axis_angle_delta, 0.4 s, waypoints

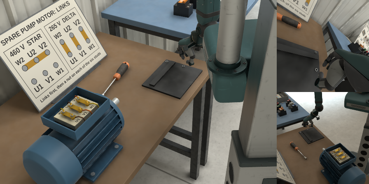R 467 212 33, 0 0 -100, 90 43 0, 12, tips 17 27 106, 18 64 107, 6 44 73. Base. Camera -720 336 868, 77 5 -64, 1 -100 -6

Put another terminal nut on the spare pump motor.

position: 0.1 0.5 -1.0; rotation: -0.01 -0.01 1.00 0.5; gripper: 0.9; thumb: 0.1 0.2 0.0; index: 0.0 0.0 0.0; middle: 0.0 0.0 0.1
base: 0.0 0.0 0.0
